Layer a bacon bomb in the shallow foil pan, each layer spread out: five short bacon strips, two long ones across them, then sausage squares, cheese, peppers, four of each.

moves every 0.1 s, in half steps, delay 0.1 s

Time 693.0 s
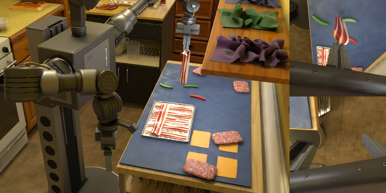C531 R472707484500600500503500400110e416622463 L553679660494597476597500475003e520618727

hold
hold
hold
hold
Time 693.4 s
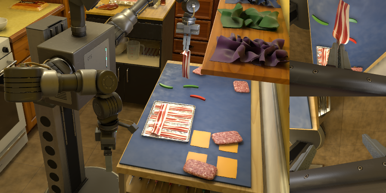C531 R472707484500600500503500400110e416622463 L553679660494597476597500475003e520618727

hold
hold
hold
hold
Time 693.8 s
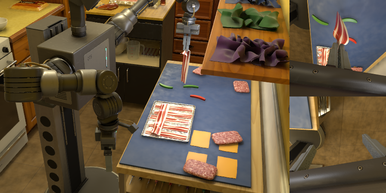C531 R472707484500600500503500400110e416622463 L553679660494597476597500475003e520618727

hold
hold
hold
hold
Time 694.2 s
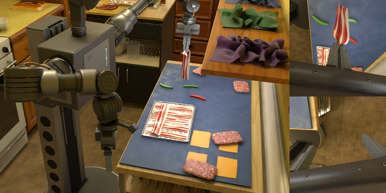C531 R472707484500600500503500400110e416622463 L553679660494597476597500475003e520618727

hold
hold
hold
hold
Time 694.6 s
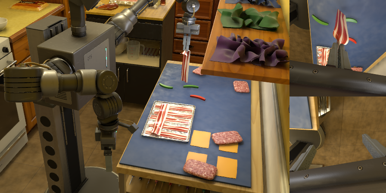C531 R472707484500600500503500400110e416622463 L553679660494597476597500475003e520618727

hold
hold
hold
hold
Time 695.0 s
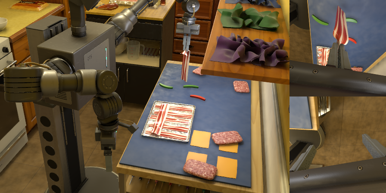C531 R472707484500600500503500400110e416622463 L553679660494597476597500475003e520618727

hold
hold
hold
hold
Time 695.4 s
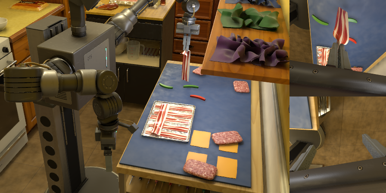C531 R472707484500600500503500400110e416622463 L553679660494597476597500475003e520618727

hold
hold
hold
L500496496
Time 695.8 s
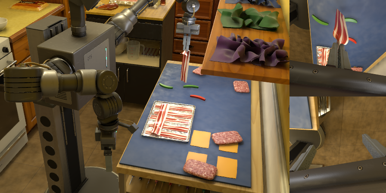C531 R472707484500600500503500400110e416622463 L553679660494597476597500475003e520618727

L499494487
L498488477
L498484463
L498482448500498500500
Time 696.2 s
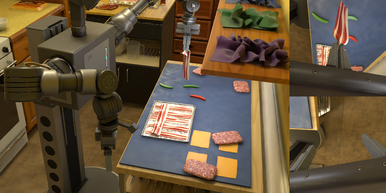C531 R472707485500600500503500400110e416622463 L552678657494597476597499475003e521617725

L499480436
L497480424500498500500
L497482413e520466435
L494490408500498500500e522470430
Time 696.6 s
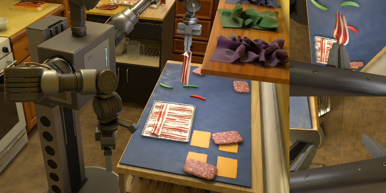C531 R472707485500600500503500400110e417622463 L552674642494597476597500476003e524612716

L494500408e525480431
L491510411498498501500e526490433
L490518412498498501500
L488526417
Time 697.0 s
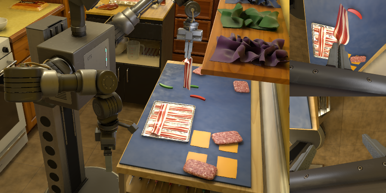C531 R472707484500600500503500400110e417622463 L551674623494597476597500477003e529607701

L487534420
L486542423
L485548425
L482552424e522516430
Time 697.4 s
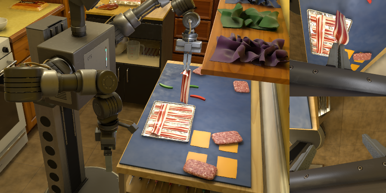C531 R472707484500600500503500400110e417622463 L548682606494597476597500478003e536608686

L482556424
L482562424
L484564428
L484568432
